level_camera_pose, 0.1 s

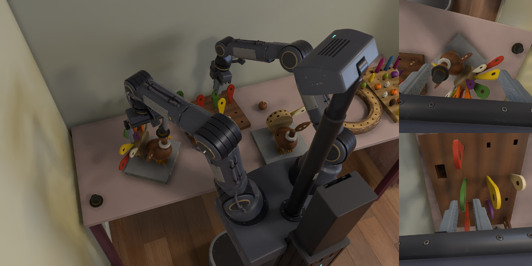R 73 1162 1132, -12 99 -6, 41 0 -91, 24. L -177 978 753, 0 100 0, -91 0 -42, 110. Base. Camera 1318, 0 79 61, 100 0 0
R518790533488599494541500409024 L456744438500600500409500458110 B500500500

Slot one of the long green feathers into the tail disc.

R518796533 L456745438500600500409500458110
